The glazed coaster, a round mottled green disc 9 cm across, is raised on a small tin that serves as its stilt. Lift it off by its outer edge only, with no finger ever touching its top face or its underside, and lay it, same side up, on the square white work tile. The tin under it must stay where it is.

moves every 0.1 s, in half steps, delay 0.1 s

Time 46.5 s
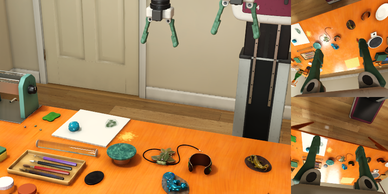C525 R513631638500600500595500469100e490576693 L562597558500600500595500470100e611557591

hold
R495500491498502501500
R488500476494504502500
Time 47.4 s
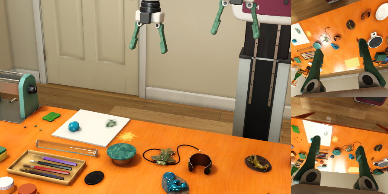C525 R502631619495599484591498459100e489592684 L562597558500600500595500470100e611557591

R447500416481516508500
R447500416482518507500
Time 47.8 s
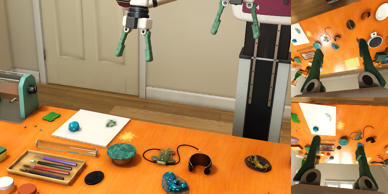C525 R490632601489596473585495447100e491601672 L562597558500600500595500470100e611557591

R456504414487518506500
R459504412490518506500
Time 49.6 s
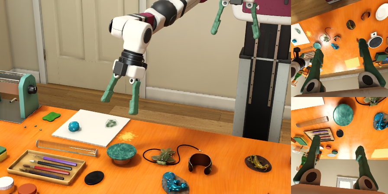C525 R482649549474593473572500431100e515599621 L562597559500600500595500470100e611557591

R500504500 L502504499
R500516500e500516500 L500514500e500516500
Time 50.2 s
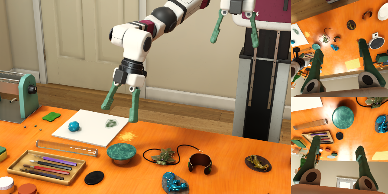C525 R482657549474593473572500431100e515604621 L562605558500600500595500470100e611564590

R502542499e500542500 L500542500e500546497
R501538502e500540500 L501536502e500538500
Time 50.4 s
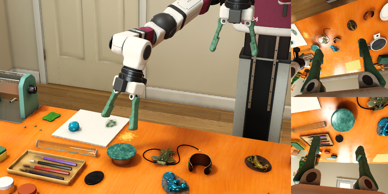C525 R482662548474593473572500431100e515609621 L562611558500600500595500470100e612571589

R501536502e500538500 L503538503e500538500
R500538500e500540500 L501540502e500540500
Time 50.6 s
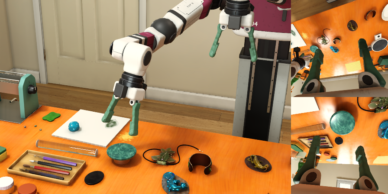C525 R482666549474593473572500431100e515614621 L562615558500600500595500470100e612576589

R500542500e500542500 L500542500e500542500
R500540500e500540500 L500540500e500540500
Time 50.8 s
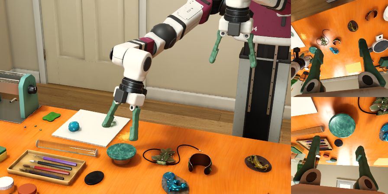C525 R482671549474593473572500431100e515618621 L562619559500600500595500470100e612580589

R500538500e500538500 L500538500e500536500
R500530500e500536500 L501530502e500522506
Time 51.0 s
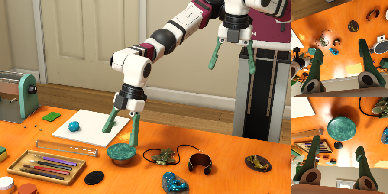C525 R482676548474593473572500431100e515623621 L562624558500600500595500470100e612585589

R500516500e498528501 L501516502e499502511
Le498494507
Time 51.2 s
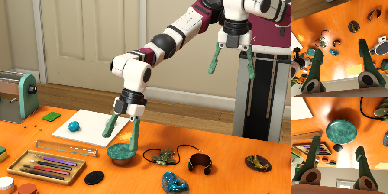C525 R482679548474593473572500431100e515627621 L562627558500600500595500470100e611588590

R501498502
hold
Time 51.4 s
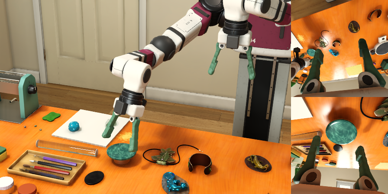C525 R482678548474593473572500431100e515628621 L562627559500600500595500470100e611587591

hold
hold
R501510502
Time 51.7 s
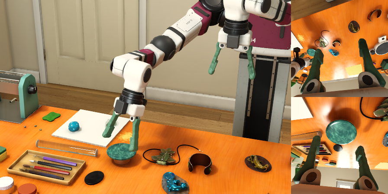C525 R482678549474593473572500431100e515628621 L563627559500600500595500470100e611587591

R503518503
R503524503
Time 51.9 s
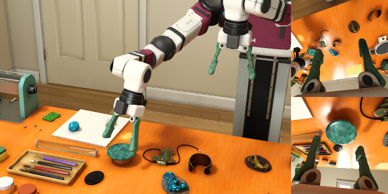C525 R482679549474593473572500431100e515629621 L562627558500600500595500470100e611587591

R501526502
R501524502
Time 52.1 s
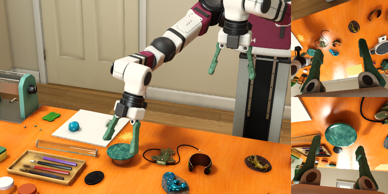C525 R482682549474593473572500431100e515630621 L563627559500600500595500470100e611587591

R500516500
R500510500
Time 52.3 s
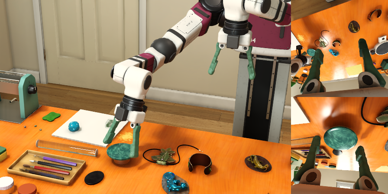C525 R482685549474593473572500431100e516631621 L562627558500600500595500470100e611587590

hold
R500502500
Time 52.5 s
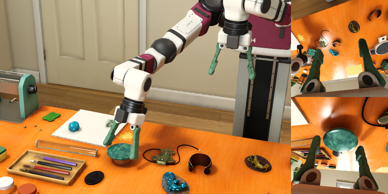C525 R482686549474593473572500431100e516631621 L562627558500600500595500470100e611587590

R500500500500500500480
hold
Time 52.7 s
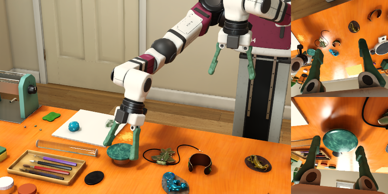C525 R482686549474593473572500431100e516631621 L562627559500600500595500470100e611587590

hold
hold
hold
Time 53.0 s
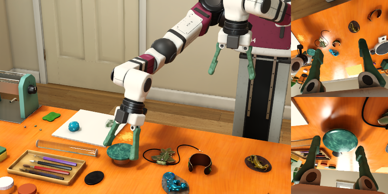C525 R482686549474593473572500431099e516631621 L562627558500600500595500470100e611587590

hold
hold
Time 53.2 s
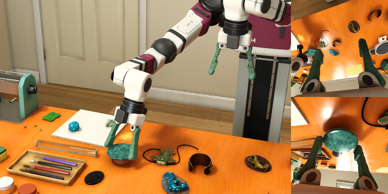C525 R482686549474593473572500431089e516631621 L563627558500600500595500470100e611587590

hold
hold
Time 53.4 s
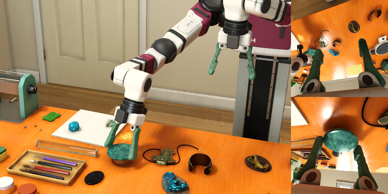C525 R482686549474593473572500431088e516631621 L563627558500600500595500470100e611587590

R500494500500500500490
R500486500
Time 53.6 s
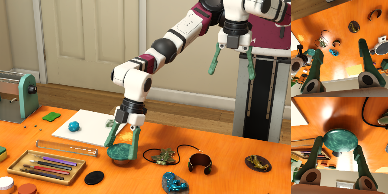C525 R482686549474593473572500431088e516631621 L563627558500600500595500470100e611587590

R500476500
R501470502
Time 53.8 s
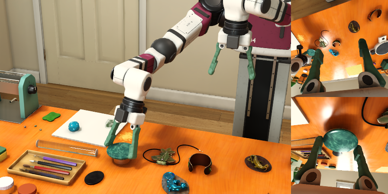C525 R482685549474593473572500431088e516631621 L562627558500600500595500470100e611587590

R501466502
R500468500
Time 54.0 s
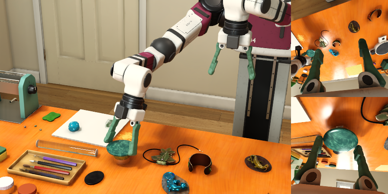C525 R482682549474593473572500431089e515630621 L562627558500600500595500470100e611587590

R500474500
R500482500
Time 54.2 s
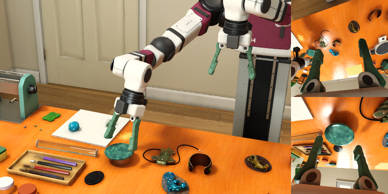C525 R482678549474593473572500431089e515629622 L563627559500600500595500470100e611587590

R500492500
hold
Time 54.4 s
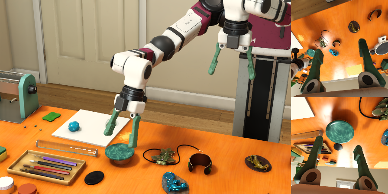C525 R482676549474593473572500431089e515629622 L563627558500600500595500470100e611587590

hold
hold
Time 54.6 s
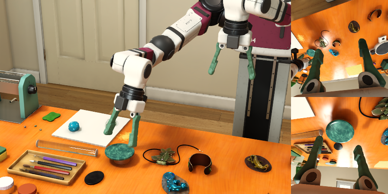C525 R482675549474593473572500431089e515628621 L563627558500600500595500470100e611587590

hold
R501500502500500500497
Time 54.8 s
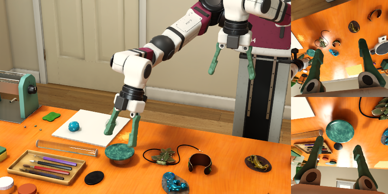C525 R482675549474593473572500431083e515628621 L562627558500600500595500470100e611587590

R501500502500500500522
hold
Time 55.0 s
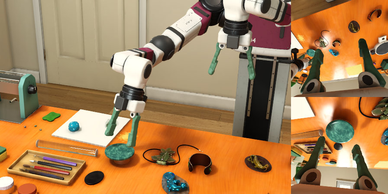C525 R482676549474593473572500431078e514629622 L563627558500600500595500470100e611587590

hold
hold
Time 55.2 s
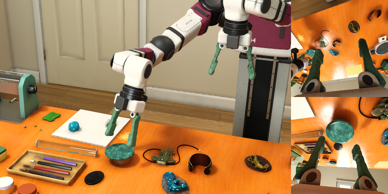C525 R482676549474593473572500431078e514629622 L562627558500600500595500470100e611587590

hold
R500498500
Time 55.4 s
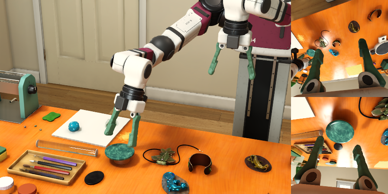C525 R482676549475593473572500431088e514629622 L562627558500600500595500470100e611587590

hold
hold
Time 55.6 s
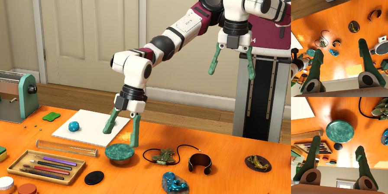C525 R482675549475593473572500431100e514629622 L562627558500600500595500470100e611587590

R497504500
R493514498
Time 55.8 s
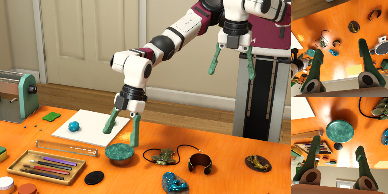C525 R482675549475593473572500431100e514629622 L563627558500600500595500470100e611587590

R492520497
R496518498
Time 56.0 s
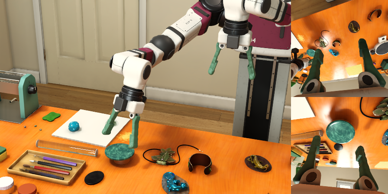C525 R481677549475593473572500431100e515628621 L563627559500600500595500470100e611587590

R498516501
R498516501
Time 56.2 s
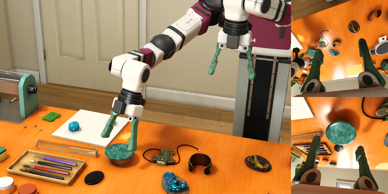C525 R481679549475593473572500431100e515627621 L562627558500600500595500470100e611587590

R500518500
R502520499
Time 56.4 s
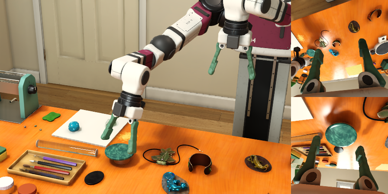C525 R481681549475593473572500431100e515628621 L562627558500600500595500470100e611587590

R500520500
R500516500
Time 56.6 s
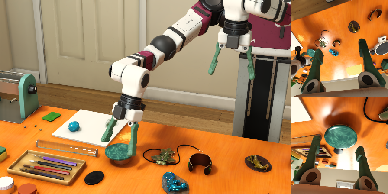C525 R481683549475593473572500431100e516628620 L562627559500600500595500470100e611587590

R500510500
R500506500
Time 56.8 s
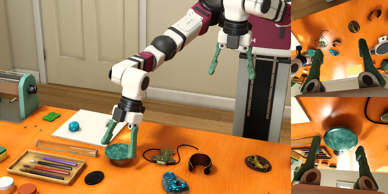C525 R481685549475593473572500431100e516628620 L562627558500600500595500470100e611587590

R502502499
hold
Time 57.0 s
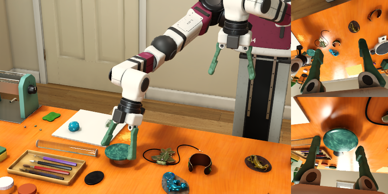C525 R481686549475593473572500431100e516628620 L562627558500600500595500470100e611587590

hold
R500500500500500500480
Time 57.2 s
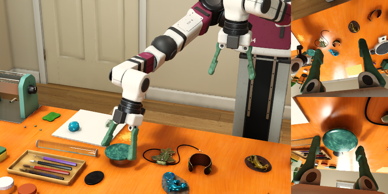C525 R481686549475593473572500431100e516628620 L563627558500600500595500470100e611587590

hold
hold
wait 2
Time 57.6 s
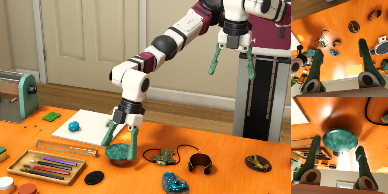C525 R481686549475593473572500431100e516628620 L562627558500600500595500470100e611587590

hold
hold
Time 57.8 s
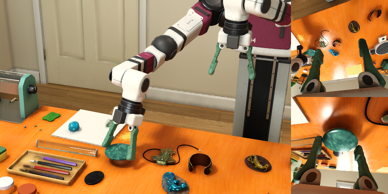C525 R481686549475593473572500431089e516628620 L563627558500600500595500470100e611587590

hold
hold
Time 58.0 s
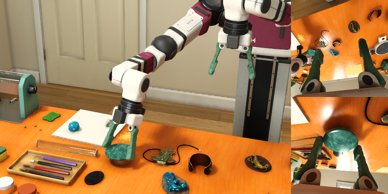C525 R481686549475593473572500431088e516628620 L562627558500600500595500470100e611587590

R500494503500500500490
R500488503
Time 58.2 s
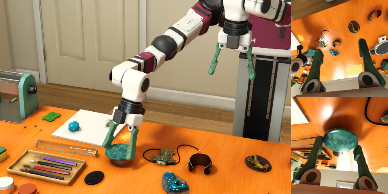C525 R481686549475593473572500431088e516628620 L563627558500600500595500470100e611587590

R500478500
R502470499
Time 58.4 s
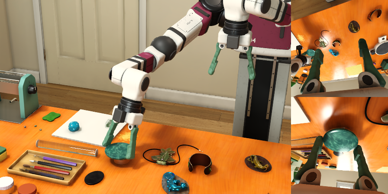C525 R481685549475593473572500431088e516629620 L562627558500600500595500470100e611587590

R503464500
R500464500
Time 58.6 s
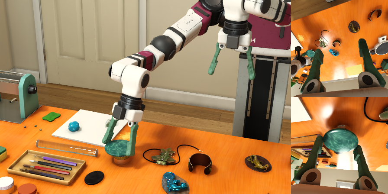C525 R481682549475593473572500431087e515628621 L562627558500600500595500470100e611587590

R498472501
R500480500
